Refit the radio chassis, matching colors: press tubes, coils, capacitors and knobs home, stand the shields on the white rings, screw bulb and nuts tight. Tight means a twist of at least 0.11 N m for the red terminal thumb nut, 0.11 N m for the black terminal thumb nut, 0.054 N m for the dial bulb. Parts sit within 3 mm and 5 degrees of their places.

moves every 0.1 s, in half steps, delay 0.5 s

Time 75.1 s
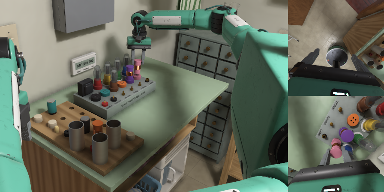C529 R498634575500600499401499486036e584567540 L436603364500600500515500599110e473565281

R502516499
R502516499
R502516499
R502522499
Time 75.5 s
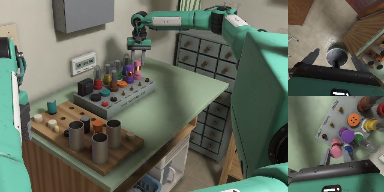C529 R499635575500600499401500486036e584567540 L436603364500600500515500599110e473565281

R502524499
hold
hold
R502528499
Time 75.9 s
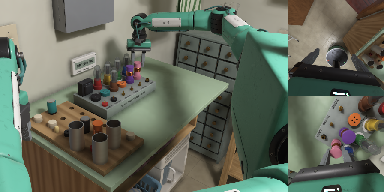C529 R499637575500600500401500486036e584568540 L436602364500600500515500599110e473565281

R502532499
hold
hold
hold
R502516499
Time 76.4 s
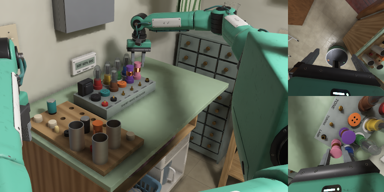C529 R499637575500600500401500486036e583568540 L436603364500600500515500599110e473565281

R502504499498498501510
R500500497
hold
R502498496500500500500
R503498498
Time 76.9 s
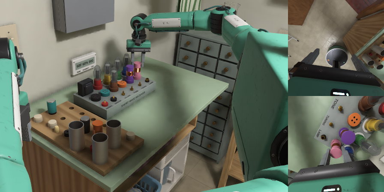C529 R498637575500600500401500486036e583568540 L436603364500600500515500599110e473565281

hold
hold
R503478498
R501454494
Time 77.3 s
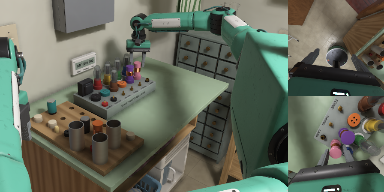C529 R498637575500600499401500485046e584568540 L436603364500600500515500599110e473565281

R494436477
R489430455500502500500
R482446430500506500500
R477472413500510500500
R477490413500522500500
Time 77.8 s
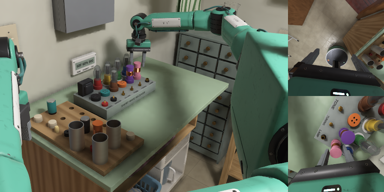C529 R498636575500600500401500485046e584568540 L436603365500600500515500599110e473565281

R479498419500532500500
R480504424500536500500
R481506425500536500500e482490499 Le501500502
R481504425497538500500
